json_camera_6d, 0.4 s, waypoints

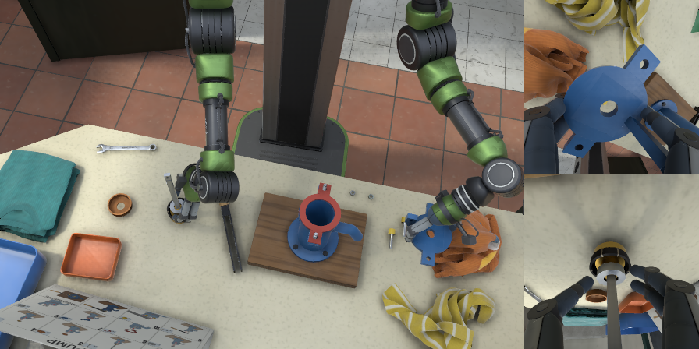R -216 78 1328, -46 50 73, 22 87 -45, 51, tips 0 -34 145, 12 34 147, -12 34 146. L 380 137 1189, -19 52 83, -92 20 -33, 66, tips 0 43 143, 12 -41 145, -12 -39 145. Camera 1277, 1 -46 -89
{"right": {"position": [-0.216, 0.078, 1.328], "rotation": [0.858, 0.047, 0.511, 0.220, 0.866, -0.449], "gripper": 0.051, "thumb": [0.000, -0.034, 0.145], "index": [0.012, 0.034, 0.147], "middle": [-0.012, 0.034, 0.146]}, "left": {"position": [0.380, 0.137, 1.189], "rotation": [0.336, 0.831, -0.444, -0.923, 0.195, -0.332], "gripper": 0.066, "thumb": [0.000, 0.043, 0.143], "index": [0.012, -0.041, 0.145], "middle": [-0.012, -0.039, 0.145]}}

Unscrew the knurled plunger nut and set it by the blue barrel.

{"right": {"position": [-0.216, 0.079, 1.330], "rotation": [0.858, 0.045, 0.512, 0.222, 0.866, -0.448], "gripper": 0.027, "thumb": [0.000, -0.018, 0.143], "index": [0.012, 0.020, 0.145], "middle": [-0.012, 0.021, 0.144]}, "left": {"position": [0.380, 0.136, 1.188], "rotation": [0.335, 0.830, -0.445, -0.923, 0.195, -0.332], "gripper": 0.051, "thumb": [0.000, 0.014, 0.136], "index": [0.012, -0.021, 0.143], "middle": [-0.012, -0.023, 0.143]}}
